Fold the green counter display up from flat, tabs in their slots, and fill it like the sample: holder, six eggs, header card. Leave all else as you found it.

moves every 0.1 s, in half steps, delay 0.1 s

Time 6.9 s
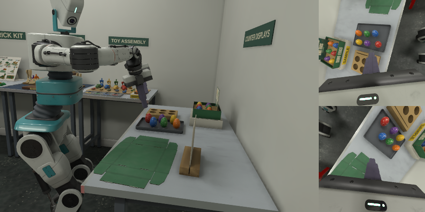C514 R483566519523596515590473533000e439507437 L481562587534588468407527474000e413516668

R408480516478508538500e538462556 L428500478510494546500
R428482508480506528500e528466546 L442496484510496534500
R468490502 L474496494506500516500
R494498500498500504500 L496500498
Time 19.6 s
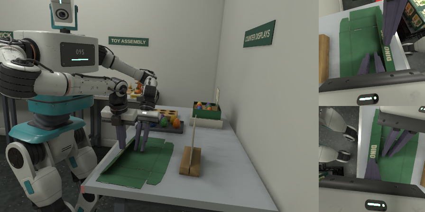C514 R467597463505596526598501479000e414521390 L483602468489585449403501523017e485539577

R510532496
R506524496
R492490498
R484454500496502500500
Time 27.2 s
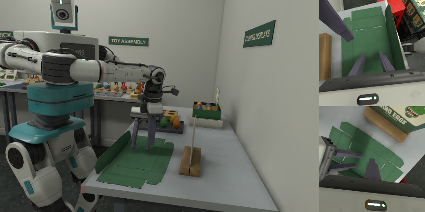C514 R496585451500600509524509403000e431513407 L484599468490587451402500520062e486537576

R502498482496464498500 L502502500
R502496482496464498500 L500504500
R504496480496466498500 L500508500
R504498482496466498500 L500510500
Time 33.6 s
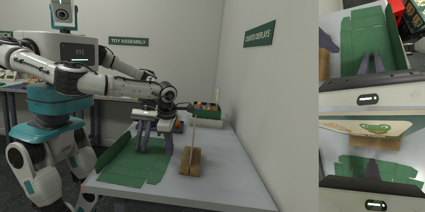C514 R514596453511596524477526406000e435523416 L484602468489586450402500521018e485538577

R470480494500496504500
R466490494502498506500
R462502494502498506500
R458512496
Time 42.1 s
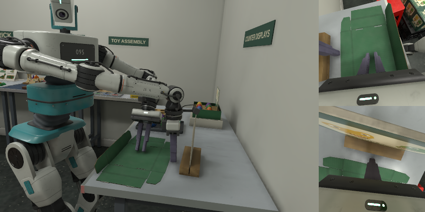C514 R518603454507600499489500401000e443522438 L484602469489586450402500522018e485538577

R490502502512500502500
R488496502522500502500
R488494502530500502500
R488496502532502502500
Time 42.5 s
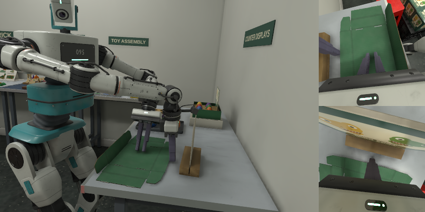C514 R518602454509599510489511401000e441523430 L484602469488586450402500522018e485538577

R488496502524514500500
R498492496514528498500e480498454
R498486496506522500500
R496478498
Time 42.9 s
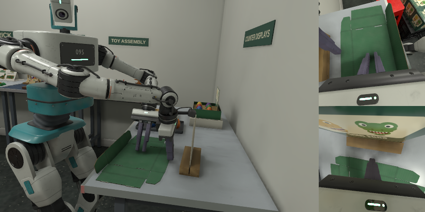C514 R516601454512597523476525406000e436525419 L484602469489586450402500522018e485538577

R490474498500496502500 L504528504
R484474496502490502500 L502528504
R478476494502490502500
R472482494500494504500
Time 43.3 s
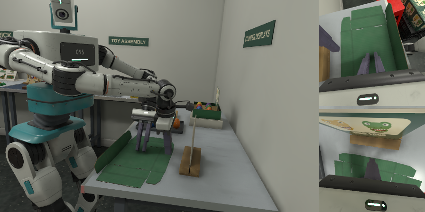C514 R512594453511596524480526406000e434522413 L485602469489586450402500522018e485538577

R466492494502498506500
R460502494502500506500
R458512496502500506500
R458520500502498506500
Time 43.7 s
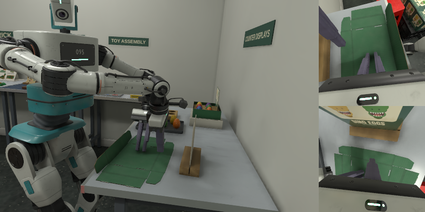C514 R504592452508597525480526406000e431521408 L485602469489586450402500522018e485538577

R464526504 L500528504
R470530504
R480532504 L498528504
R490530502e494506496
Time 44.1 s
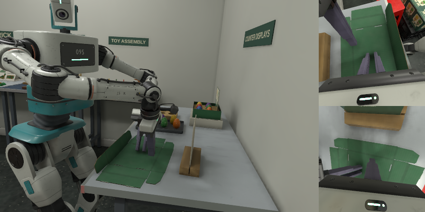C514 R496599453506597525480526406000e426525402 L485602469489586450402501522018e485538577

R496522500
R500508500
R516472512
R530436524498500500500
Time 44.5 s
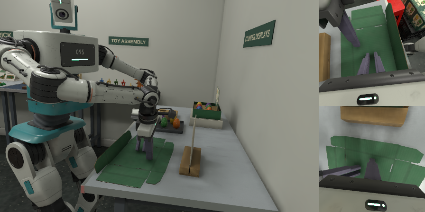C514 R495601453505597525480526406000e425525402 L485602469489586450402501522018e485538577

R510434520486498502500
R482450510476496506500
R480470498480484504500
R494488488490472500500
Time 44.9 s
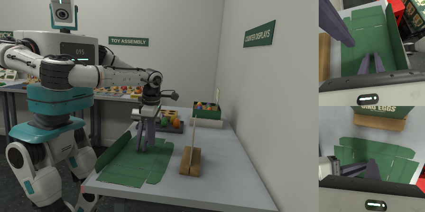C514 R495587457503599513485513402000e431516407 L485602469489586450402501522018e485538577

R502500488498478500500
R502502494
hold
hold
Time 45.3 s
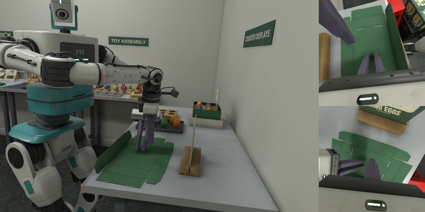C514 R495586456502599512495512401000e431516407 L485602469489586450402501522018e485538577

R504500492498486500500 L498506502
R504500484496470500500 L498488500504498500540
R504498482496464498500e504488502 L498484498502498500540
R502494484496464498500 L500488500500500500540
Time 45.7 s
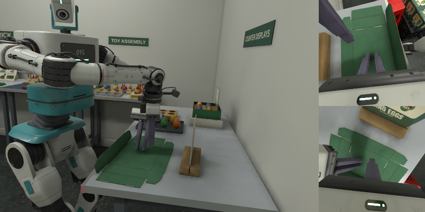C514 R496586453500599511510510401000e431516407 L484600468490587451402500521018e485538577

R502496482496464498500 L500496500500500500540
R502498482496464498500 L502498500500500500537
R502498480496466498500 L500500498
R502498482496466498500 L500504500
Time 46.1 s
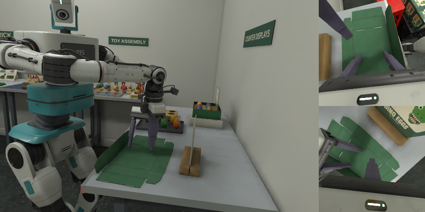C514 R496585449499600507540507409000e431514407 L484599469489587451402500521086e486537576

R502498482496464498500 L500508500
R504496482496464498500 L500512500
R504496482496464498500 L500516500
R502498482496464498500 L500518502
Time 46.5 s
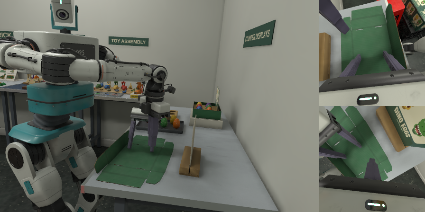C514 R497584445499600505561504421000e431513407 L484601468489587451402500521086e485538576

R502498482494466498500 L500520504
R504498480494466498500e502490500 L500526506
R508500474496464500500e498492498 L500528506
R514500464498464500500e496496496
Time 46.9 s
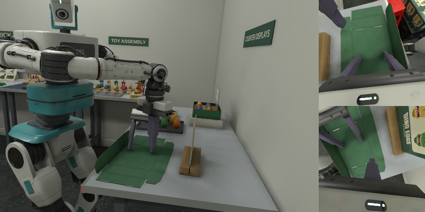C514 R497583441500600500580500440000e431512406 L484602468489586450402500521086e485538577

R518502450500464500500e496500494
R522502438500464500500e498500496
R524502432500466500500e502500500
R524504434500468500500e500500502
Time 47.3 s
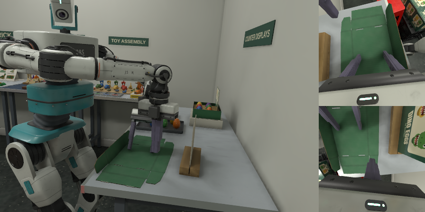C514 R502583427500600500595500468000e431511406 L484602468489586450402500521086e485538577

R518512456500476500500e500506504
R510516480498488500500e502504504
R506512492498496500500
hold
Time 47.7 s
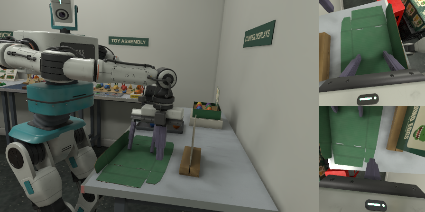C514 R504586421500600500598500479000e431512407 L484602468489586450402500521086e485539577

hold
hold
hold
R500502510500516500500 L498506506
R500502520500532500500 L498488506504500500460
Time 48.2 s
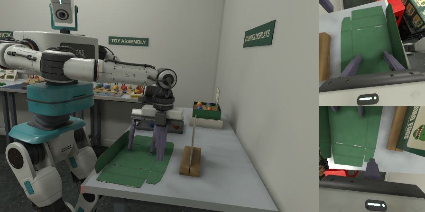C514 R504586422500600500597500474000e431512407 L484602469489586450402500521086e485538577

R500502522500536500500 L498484502502500500460
R500500522500536500500 L500488498500500498460
R498500522500536500500 L500496498
R498502524500536500500 L500500500500500500460
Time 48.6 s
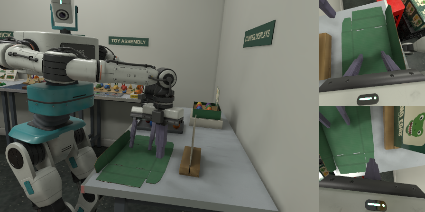C514 R504586427500600500585500448000e432513408 L484599469490587451402500521048e486537577

R500502524500536500500 L500500500500500500470
R500500524502536500500 L500504500
R500500522502536500500 L500508500
R500502522500536500500e506492508 L500512500
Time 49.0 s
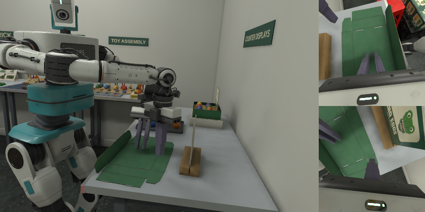C514 R504586431500600500570500429000e432513409 L484600469490587451402500521018e485537577

R500502522500536500500e506494508 L500514502
R498500522500536500500 L498518502
R498502522500536500500 L488514504
R500502524500536500500 L474512508
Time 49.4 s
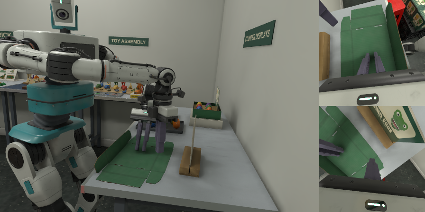C514 R504586437500600500544500410000e434513410 L484602469490586450402501521018e485538577

R500502524500536500500 L464512510
R500500522500536500500 L466514510
R500500520500536500500 L482520506
R500500522500536500500 L498526504
